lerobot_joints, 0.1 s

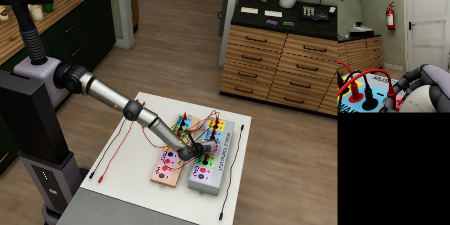R joints -1 77 74 23 -71 58 121, 201 -762 97, 83 5 -55, 18 -97 17, 0, tips 17 29 91, 16 47 92, 6 38 53, -8 37 47. Torso joints 825. Base. Camera -745 -886 1185, 68 25 -69, 35 -94 1
{"j1.pos": -1.5, "j2.pos": 77.3, "j3.pos": 73.6, "j4.pos": 23.0, "j5.pos": -71.5, "j6.pos": 57.8, "j7.pos": 121.3, "grip.pos": 0, "thumb_x.pos": 16.9, "thumb_y.pos": 29.2, "thumb_z.pos": 90.7, "index_x.pos": 15.6, "index_y.pos": 46.7, "index_z.pos": 91.9, "middle_x.pos": 5.6, "middle_y.pos": 37.7, "middle_z.pos": 52.6, "ring_x.pos": -8.4, "ring_y.pos": 36.8, "ring_z.pos": 46.8, "t1.pos": 825.4, "forward.pos": 0.0, "left.pos": 0.0, "turn_left.pos": 0.0}

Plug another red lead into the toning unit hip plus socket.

{"j1.pos": -4.5, "j2.pos": 71.9, "j3.pos": 73.7, "j4.pos": 15.0, "j5.pos": -69.1, "j6.pos": 57.3, "j7.pos": 123.5, "grip.pos": 0, "thumb_x.pos": 18.5, "thumb_y.pos": 53.5, "thumb_z.pos": 74.4, "index_x.pos": 21.5, "index_y.pos": 23.5, "index_z.pos": 70.9, "middle_x.pos": 5.6, "middle_y.pos": 37.6, "middle_z.pos": 52.7, "ring_x.pos": -8.3, "ring_y.pos": 36.7, "ring_z.pos": 46.9, "t1.pos": 825.0, "forward.pos": 0.1, "left.pos": 0.0, "turn_left.pos": 0.0}
